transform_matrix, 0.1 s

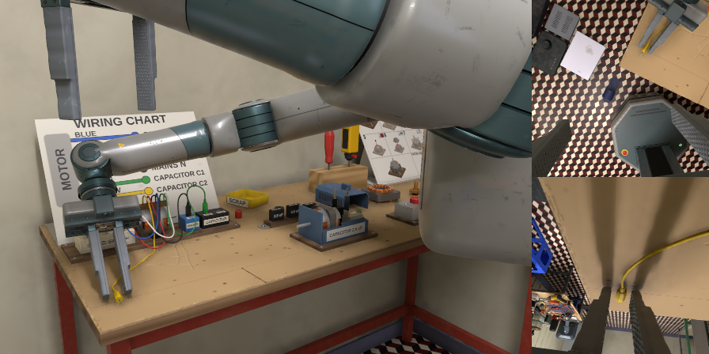R 604 52 818, -54 46 -71, -64 -77 0, 25. L 500 148 1133, 0 0 -100, 0 -100 0, 128. Base. Camera 100 611 1174, 37 -90 -22, -92 -38 0
right matrix: 0.544 -0.641 -0.542 0.604 -0.450 -0.768 0.455 0.052 -0.708 -0.004 -0.706 0.818; gripper: 0.025
left matrix: 1.000 0.001 -0.002 0.500 0.001 -1.000 0.000 0.148 -0.002 0.000 -1.000 1.133; gripper: 0.128
base: 0.000 0.000 0.000

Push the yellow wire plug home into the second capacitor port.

right matrix: 0.545 -0.640 -0.542 0.604 -0.450 -0.768 0.455 0.052 -0.708 -0.004 -0.707 0.818; gripper: 0.000
left matrix: 1.000 0.001 -0.001 0.500 0.001 -1.000 0.001 0.148 -0.001 -0.001 -1.000 1.133
